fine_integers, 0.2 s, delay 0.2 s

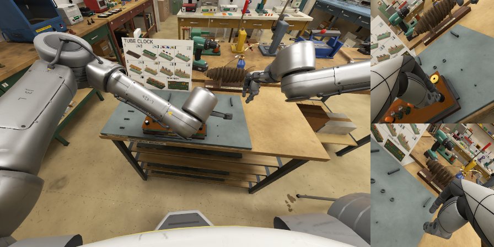R 568 -303 185, 0 0 -100, 100 -1 0, 12, tips 15 31 134, 16 70 135, 7 47 80, -11 44 72. L 502 -104 106, 0 0 -100, -98 19 1, 0, tips 17 -42 135, 21 -52 135, 7 -47 73, -11 -44 65. Base. Head -4 50. Camera 134 -8 550, 64 -4 -77, -7 -100 0
56833,-30343,18535,-22295,-22100,0,1173,1530,3087,13428,1624,7041,13544,686,4718,7983,-1066,4366,7152,50200,-10371,10568,19944,-24251,-89,0,1704,-4171,13457,2085,-5159,13453,691,-4709,7343,-1067,-4437,6521,0,0,0,-708,8685

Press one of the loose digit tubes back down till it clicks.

56650,-30271,18671,-22306,-22119,-8,1142,1557,3093,13431,1598,7060,13562,665,4654,8028,-1065,4366,7162,50043,-10302,10828,19945,-24260,-89,4,1979,-6470,12659,2184,-3510,12693,689,-4705,7352,-1068,-4434,6524,-4,6,2,-699,8683
